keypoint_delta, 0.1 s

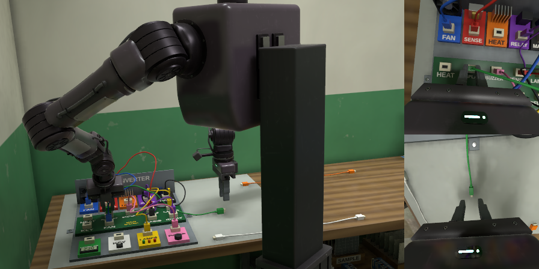R 50 538 1395, 0 100 0, -25 0 97, 30. L -333 548 1360, -9 88 47, 98 -1 21, 17. Base. Camera 1442, -1 23 97, 100 5 0

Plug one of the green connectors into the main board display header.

R500515500499500499500500499 L500501501511501502489501497 B500500500
